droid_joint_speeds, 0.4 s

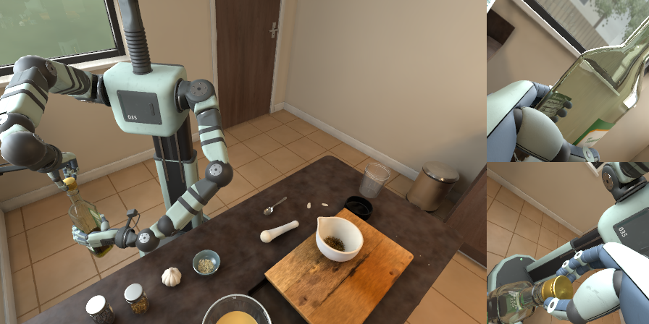R joints 127 -8 24 55 -24 -111 -144, 484 -54 289, 0 0 -100, -96 -27 0, 26, tips 13 19 104, 20 57 105, 5 58 105, -8 36 47. L joints 60 27 83 71 -12 -45 -24, 479 -64 113, -58 -81 4, -82 58 -1, 55, tips 12 -5 105, 18 -73 105, 3 -72 105, -11 -73 102. Torso joints 834. Camera 953 463 794, -78 -8 -62, -13 99 3

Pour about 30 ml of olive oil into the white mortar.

[0.03, 0.02, 0.07, -0.06, 0.04, -0.11, 0.00, 0.86, 0.000, 0.000, 0.000, 0.000, 0.000, 0.000, 0.000, 0.000, 0.000, 0.000, 0.000, 0.000, 0.00, 0.00, 0.00, 0.00, 0.00, 0.00, 0.00, 0.50, 0.000, 0.000, 0.000, 0.000, 0.000, 0.000, 0.000, 0.000, 0.000, 0.000, 0.000, 0.000, 0.000]
